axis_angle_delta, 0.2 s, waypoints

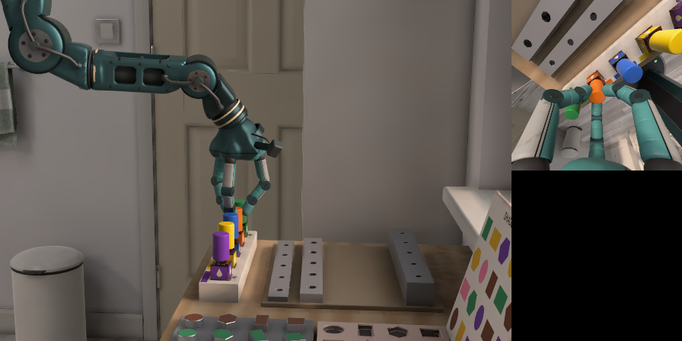R 439 -152 96, -3 1 -100, -97 26 3, 19, tips 0 -17 151, 16 9 151, -16 9 153. Base. Camera -172 -1321 422, 48 86 -19, 87 -49 0

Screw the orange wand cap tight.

position: -0.2 0.1 0.0; rotation: -0.05 0.15 -0.99 0.9; gripper: 0.6; thumb: 0.0 0.0 0.0; index: -0.1 -0.1 0.0; middle: 0.1 -0.1 0.0
base: 0.0 0.0 -0.1
